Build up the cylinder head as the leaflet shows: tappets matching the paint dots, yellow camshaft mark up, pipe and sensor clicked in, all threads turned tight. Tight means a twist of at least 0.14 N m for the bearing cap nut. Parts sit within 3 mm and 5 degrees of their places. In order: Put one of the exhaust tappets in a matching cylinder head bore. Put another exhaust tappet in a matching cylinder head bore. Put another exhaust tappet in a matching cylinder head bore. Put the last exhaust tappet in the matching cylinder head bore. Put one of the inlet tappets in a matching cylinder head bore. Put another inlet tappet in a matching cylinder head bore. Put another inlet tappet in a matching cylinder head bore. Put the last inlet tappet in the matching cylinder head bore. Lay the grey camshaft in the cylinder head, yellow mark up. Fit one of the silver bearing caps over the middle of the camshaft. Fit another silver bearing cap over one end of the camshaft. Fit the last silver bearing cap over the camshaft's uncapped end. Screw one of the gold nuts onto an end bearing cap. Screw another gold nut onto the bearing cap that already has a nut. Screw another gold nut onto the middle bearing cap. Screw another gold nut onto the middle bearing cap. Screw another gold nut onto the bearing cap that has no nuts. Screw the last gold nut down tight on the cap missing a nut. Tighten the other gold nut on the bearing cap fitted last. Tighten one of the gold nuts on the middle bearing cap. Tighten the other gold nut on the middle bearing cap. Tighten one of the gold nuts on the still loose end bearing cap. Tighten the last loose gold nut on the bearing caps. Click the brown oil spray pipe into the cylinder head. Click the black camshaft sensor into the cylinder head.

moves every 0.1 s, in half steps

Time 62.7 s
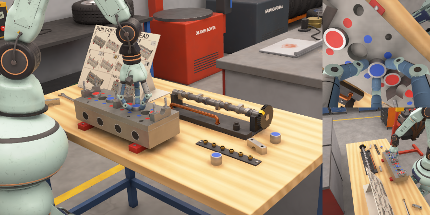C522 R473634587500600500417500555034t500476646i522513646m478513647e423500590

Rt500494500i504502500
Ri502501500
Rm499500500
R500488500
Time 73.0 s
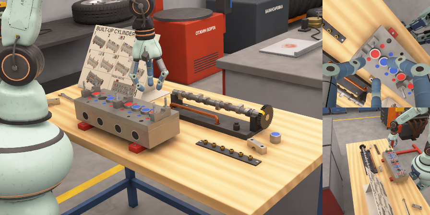C522 R488612570502600498413502549043t500470647i525515647m474515647e417495572

B484464523
B483464523
B484465523
B485466522
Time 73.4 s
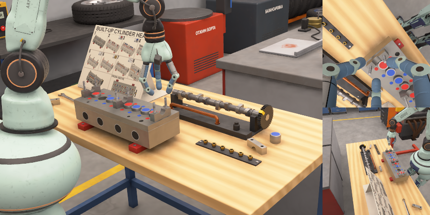C522 R495612561502600499409502542043t500470647i525515647m474515647e425495558

B486469520
B486472519
B488475517
B490480513
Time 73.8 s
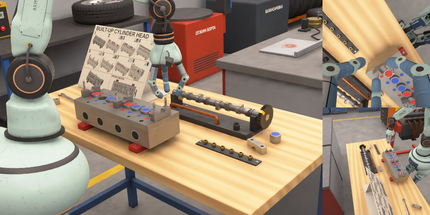C522 R502612554502600499407502537043t500470647i525515647m474515647e432495547

B493485509
B496490507
B498496503
hold
